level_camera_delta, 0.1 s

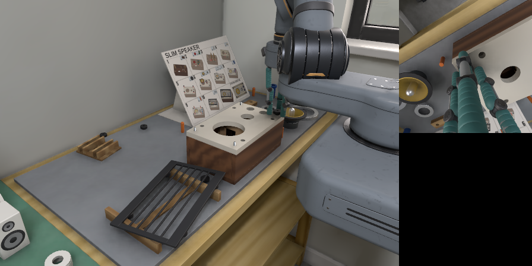R 235 388 889, 0 100 -1, -43 -1 -91, 31. Base. Camera 524, 0 47 89, 100 0 0

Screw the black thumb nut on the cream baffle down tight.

R501500500500442501500
